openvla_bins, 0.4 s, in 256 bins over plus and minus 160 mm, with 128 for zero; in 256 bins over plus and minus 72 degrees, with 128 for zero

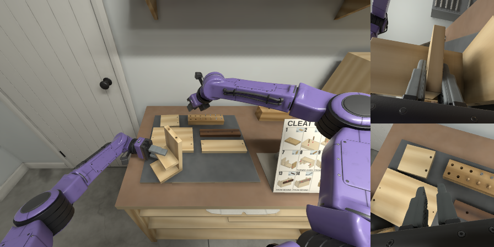R 33 -77 693, -32 24 92, 85 -35 39, 19. L -89 132 624, 95 21 -22, 0 73 68, 22. Base. Head -15 43. Camera 611, 0 -73 -68

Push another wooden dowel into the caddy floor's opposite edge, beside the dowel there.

156 134 198 126 139 136 52 128 128 128 128 128 128 0 128 128 128 128 128
